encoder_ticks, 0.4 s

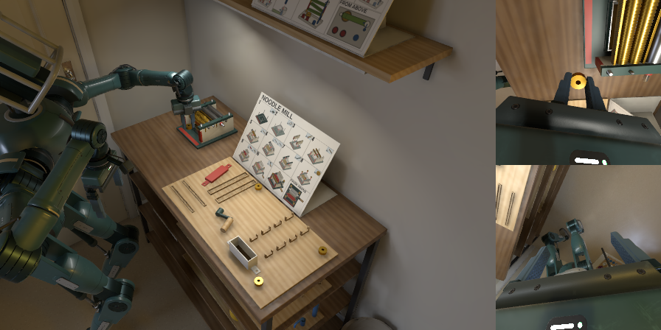R joints 129 70 -90 129 -55 109 -100, 281 -266 1114, -1 0 -100, -26 -97 0, 110. L joints 69 55 -61 96 -101 102 140, 480 310 928, 0 0 -100, 98 21 0, 25. Torso joints 361. Base. Camera 550 -1034 1854, 10 75 -65, 99 -13 0
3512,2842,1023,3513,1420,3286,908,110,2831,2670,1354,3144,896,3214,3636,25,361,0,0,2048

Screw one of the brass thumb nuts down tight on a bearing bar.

3512,2842,1023,3513,1420,3286,909,110,2816,2785,1400,3092,918,3214,3797,0,361,0,0,2048
